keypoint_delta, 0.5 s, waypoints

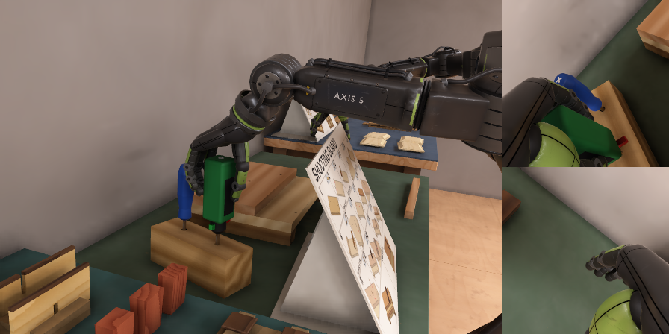R 281 266 1457, 0 100 1, -92 0 40, 96, tips 15 -12 123, 21 106 124, 4 106 125, -12 107 121, -29 104 102. L -35 239 725, 0 100 1, 81 0 -58, 37, tips 16 -19 124, 21 -71 125, 4 -71 125, -13 -70 122, -27 -69 109. Base. Camera 408, 2 26 97, 100 -7 0

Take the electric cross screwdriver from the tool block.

R500500500t500500500r500500500l500500500 L500500500487500509513500491t505451478i499529490m501516495r501507498l500502500 B500500500
